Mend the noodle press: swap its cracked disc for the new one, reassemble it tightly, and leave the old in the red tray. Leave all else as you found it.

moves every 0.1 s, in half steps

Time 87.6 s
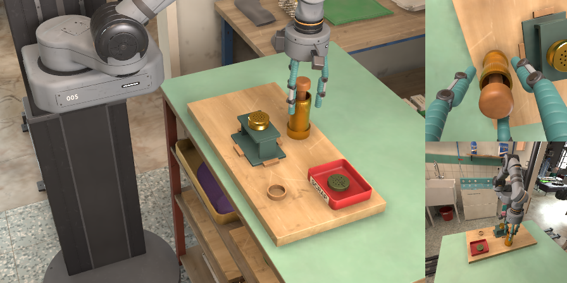C538 R552705554500600500439500421068e506597541

R500498500500500500460
R500500500500500500460
R500500500500500500460
R500500500500500500460
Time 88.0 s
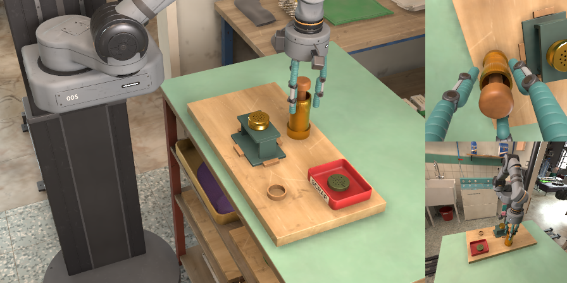C538 R552705554500600500439500421055e506597541

R500500500500500500460
R500500500498500499460
R500500500500500500460
R501500498500500500460
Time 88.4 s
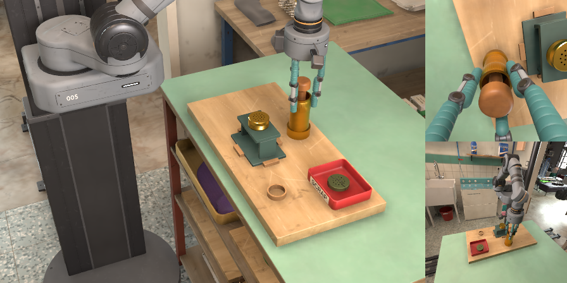C538 R552705555500600500439500421048e506597542

hold
hold
R500496500
R501476498
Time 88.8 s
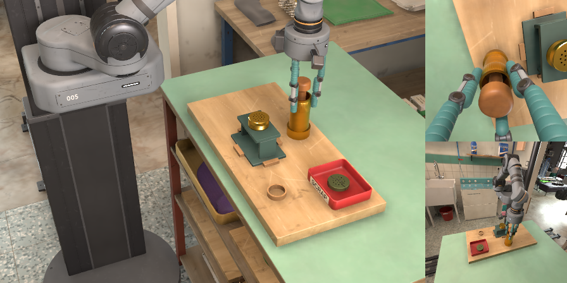C538 R552705554500600500439500421048e506597542

R500448500
R501416503
R499398502
R496408499
